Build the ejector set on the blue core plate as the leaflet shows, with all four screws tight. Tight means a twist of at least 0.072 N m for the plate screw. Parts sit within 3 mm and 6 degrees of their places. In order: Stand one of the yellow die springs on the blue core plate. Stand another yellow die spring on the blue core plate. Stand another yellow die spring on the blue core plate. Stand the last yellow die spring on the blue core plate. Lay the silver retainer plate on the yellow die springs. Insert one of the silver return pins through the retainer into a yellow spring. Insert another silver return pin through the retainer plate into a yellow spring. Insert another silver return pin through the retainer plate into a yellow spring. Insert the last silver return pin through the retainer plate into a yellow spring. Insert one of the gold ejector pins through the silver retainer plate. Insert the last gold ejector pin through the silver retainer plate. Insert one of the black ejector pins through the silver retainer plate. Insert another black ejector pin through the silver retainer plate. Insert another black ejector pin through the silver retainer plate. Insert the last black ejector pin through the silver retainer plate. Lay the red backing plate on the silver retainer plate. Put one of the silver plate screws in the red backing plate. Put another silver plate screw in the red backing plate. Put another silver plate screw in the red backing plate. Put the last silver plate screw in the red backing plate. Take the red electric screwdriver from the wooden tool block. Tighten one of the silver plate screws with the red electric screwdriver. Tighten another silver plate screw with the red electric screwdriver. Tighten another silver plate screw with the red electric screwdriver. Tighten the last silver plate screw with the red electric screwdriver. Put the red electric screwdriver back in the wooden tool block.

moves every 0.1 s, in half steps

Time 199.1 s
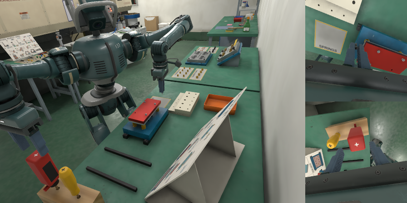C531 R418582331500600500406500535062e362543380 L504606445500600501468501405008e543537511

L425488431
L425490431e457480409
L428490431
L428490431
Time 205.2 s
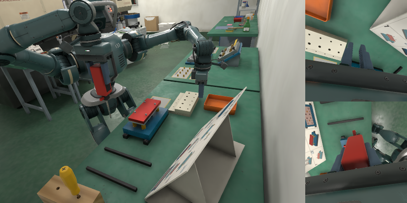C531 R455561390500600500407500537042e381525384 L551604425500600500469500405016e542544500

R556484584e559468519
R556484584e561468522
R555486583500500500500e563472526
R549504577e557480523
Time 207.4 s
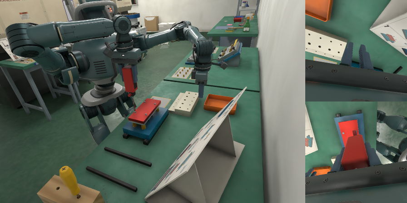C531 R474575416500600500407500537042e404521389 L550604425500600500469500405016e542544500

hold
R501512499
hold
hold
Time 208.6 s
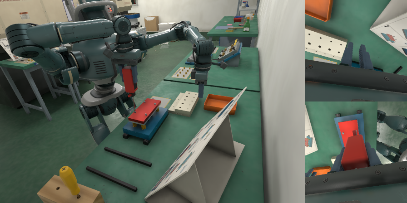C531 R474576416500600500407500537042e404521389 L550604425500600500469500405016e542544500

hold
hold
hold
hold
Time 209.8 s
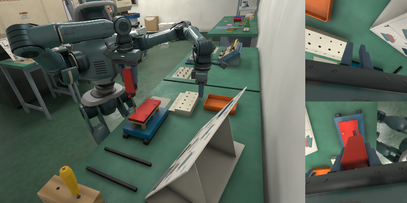C531 R474576416500600500407500537042e404521389 L550604425500600500469500405016e542544500

hold
R501510499
hold
hold
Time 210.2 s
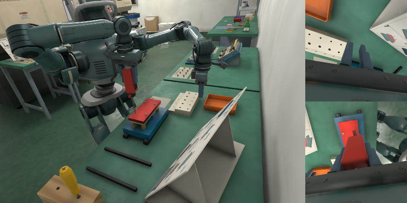C531 R474576416500600501407500536042e404522388 L550604425500600500469500405016e542544500

hold
R500512500
hold
hold
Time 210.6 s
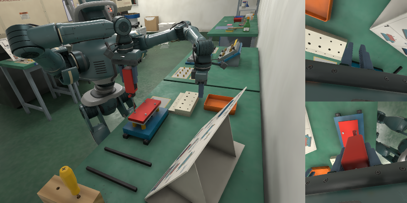C531 R474576416499600501406499534042e404522388 L550604425500600500469500405016e542544500

hold
R501508499499502499500
R500506497499500499500
R500502497499498499500
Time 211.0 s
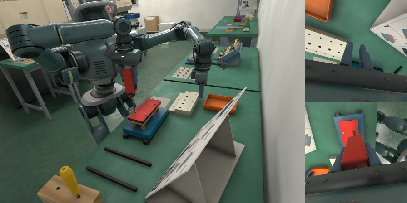C531 R474576416499600501406499534042e404522388 L550604425500600500469500405016e542544500

R501498499499494499500
R501488499
R503476500
R514474509
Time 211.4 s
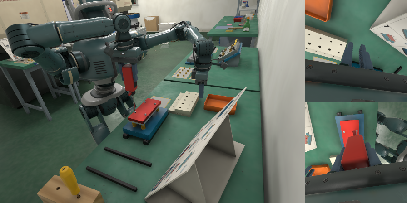C531 R474573416500600500405500532042e404521389 L550604425500600500469500405016e542544500

R532482520e530484521
R557490535
R575496545
R577500548501500499500
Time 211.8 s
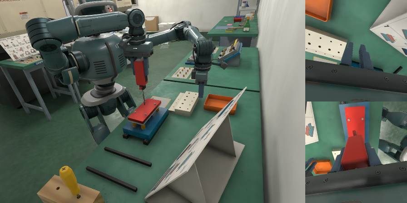C531 R488571424500600500405500532042e416519395 L551604425500600500469500405016e542544500

R568500541
R548504529
R528506518
R512504508
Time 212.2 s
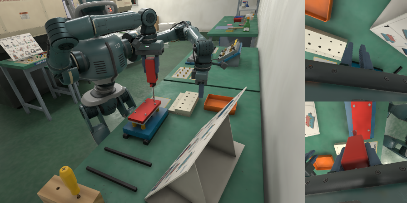C531 R497573430500600501405500532042e427521401 L551604425500600500469500405016e542544500

hold
hold
hold
R500504500
R501510499
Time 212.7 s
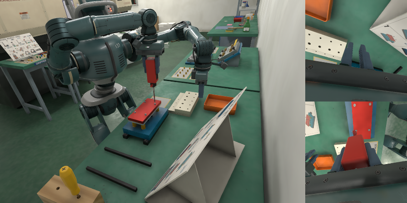C531 R497573430500600501405500532042e427521401 L551604425500600500469500405016e542544500

R500512497
R499510499
R500510500
R500514500e500500500
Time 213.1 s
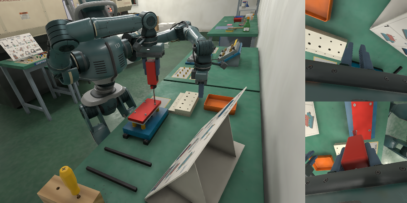C531 R497575430501600501405500532042e427522401 L550604425500600500469500405016e542544500

R500516500
hold
hold
hold
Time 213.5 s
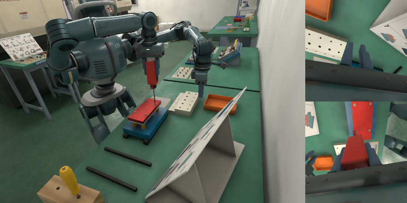C531 R497575430501600501405500532042e427521401 L550604425500600500469500405016e542544500

R501516499
hold
hold
hold
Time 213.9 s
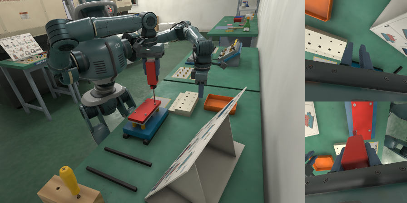C531 R497575430501600501405500532042e427521401 L550604425500600500469500405016e542544500

hold
hold
hold
hold
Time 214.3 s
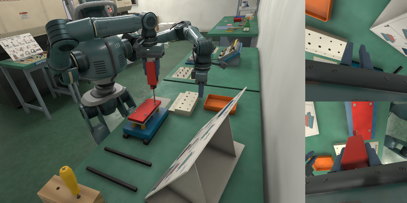C531 R497576430501600501405500532042e427521401 L550604425500600500469500405016e542544500

hold
R501514499
hold
hold
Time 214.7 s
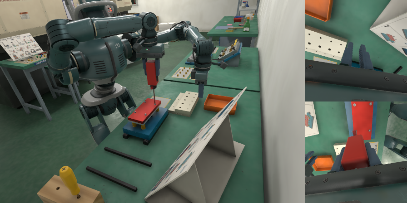C531 R497576430501600501405500532042e427522401 L550604425500600500469500405016e542544500

R501514499
R500514500500500500500
hold
R501514499
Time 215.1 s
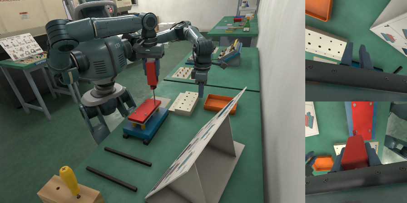C531 R497576430501600501405500532042e427522401 L550604425500600500469500405016e542544500

hold
hold
hold
hold
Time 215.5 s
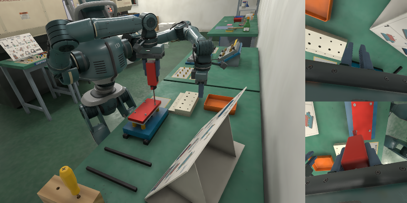C531 R497576430501600501405500531042e427522401 L550604425500600500469500405016e542544500

R500512500
hold
hold
hold
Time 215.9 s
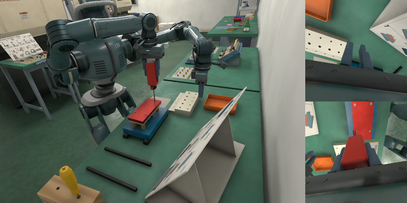C531 R497576430501600501405500531042e427522401 L550604425500600500469500405016e542544500

hold
hold
hold
hold
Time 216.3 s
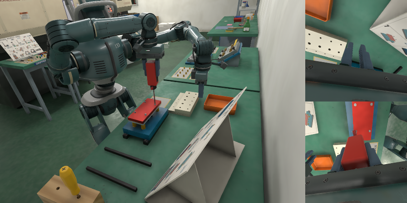C531 R497576430501600501404500529042e427522400 L550604425500600500469500405016e542544500

hold
R501510499500502500500
R501508499500500500500
R501504499500496500500
R501500499500494500500
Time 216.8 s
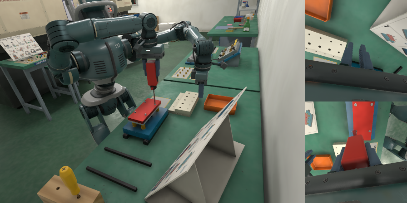C531 R497576430501600502404500527042e427522400 L550604425500600500469500405016e542544500

R500490500
R499478501
R486474508
R471480516
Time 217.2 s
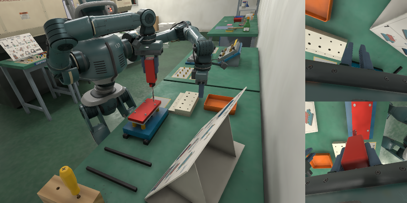C531 R495572431501600501404500527042e426521401 L551604425500600500469500405016e542544500

R455490522
R447498528e465482492
R455504525e473486495
R473506515e485494495
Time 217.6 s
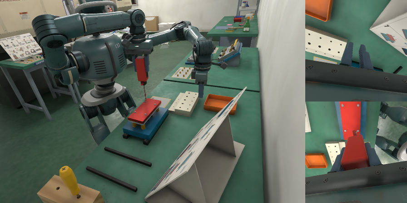C531 R485573436501600501404501527042e420518399 L550604425500600500469500405016e542544500

R488504505
hold
hold
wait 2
R499504501
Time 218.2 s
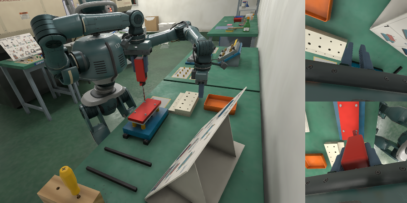C531 R484573436501600502404500527042e419517398 L551604425500600500469500405016e542544500

R499508501
R500510500
R501510499
R500510500
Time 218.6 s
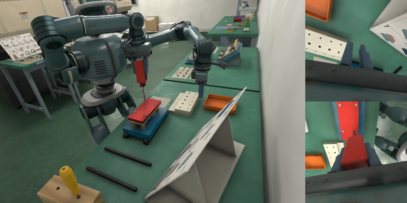C531 R484575437501600502404500527042e419518398 L550604425500600500469500405016e542544500

R500512500
R501514499
hold
hold
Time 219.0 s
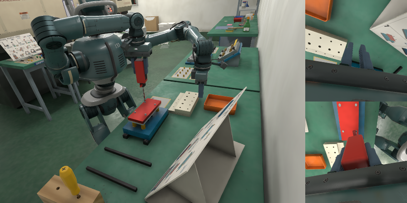C531 R484575437501600502404500527042e419518398 L550604425500600500469500405016e542544500

hold
hold
hold
hold
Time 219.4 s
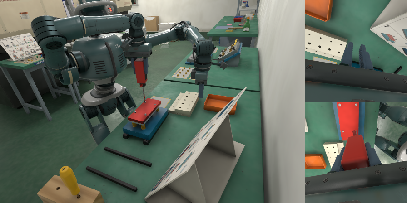C531 R484575437501600502404500527042e419518398 L550604425500600500469500405016e542544500

hold
R500514500
hold
hold
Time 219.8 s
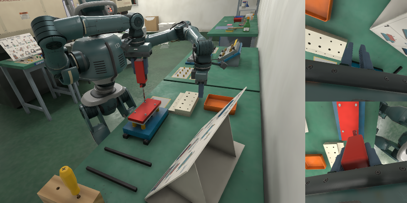C531 R484575437501600502404500527042e419518398 L550604425500600500469500405016e542544500

hold
hold
hold
hold
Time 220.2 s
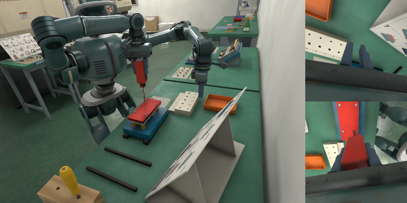C531 R484576437501600502404500527042e419518398 L550604425500600500469500405016e542544500

R500512497
hold
hold
R500512500
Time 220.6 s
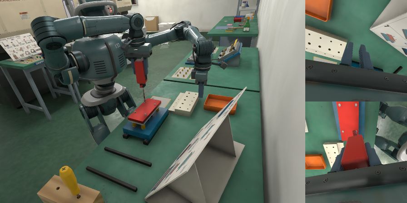C531 R484576437501600502404500527042e419519397 L550604425500600500469500405016e542544500

R500512500499500501500
hold
hold
R500512497
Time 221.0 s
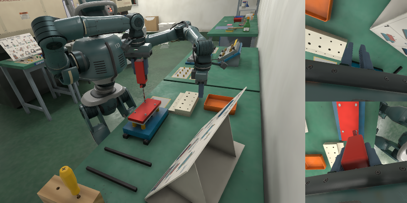C531 R484576437501600502404500527042e419519398 L550604425500600500469500405016e542544500

hold
hold
hold
hold
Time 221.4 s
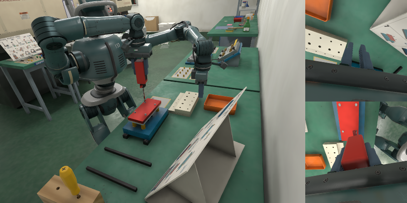C531 R484576437501600502403500526042e419519397 L550604425500600500469500405016e542544500

hold
hold
hold
hold
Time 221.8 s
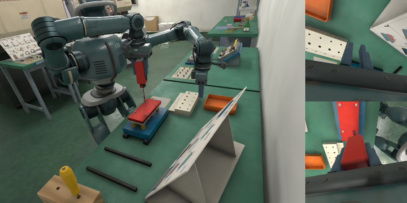C531 R484576437501600502403500526042e419519397 L550604425500600500469500405016e542544500

hold
hold
hold
hold
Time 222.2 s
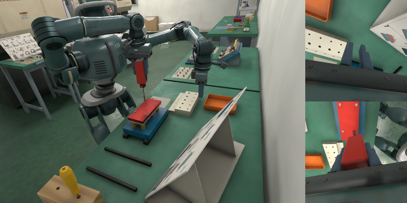C531 R484576437501600502403500525042e419519397 L550604425500600500469500405016e542544500

hold
hold
hold
hold
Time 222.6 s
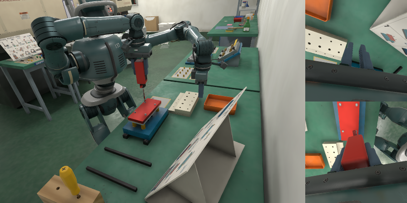C531 R484576437501600502403500524042e419519397 L550604425500600500469500405016e542544500

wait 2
R501508499499502501500
R501506499499498501500
R499502499500496500500
R499498499500494500500
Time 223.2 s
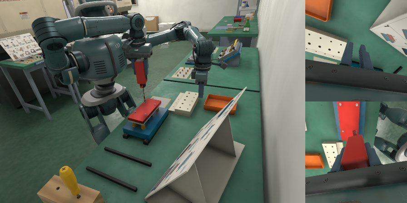C531 R484576437501600502403500523042e419519397 L551604425500600500469500405016e542544500

R500486500
R500476497
R501474483
R501482463
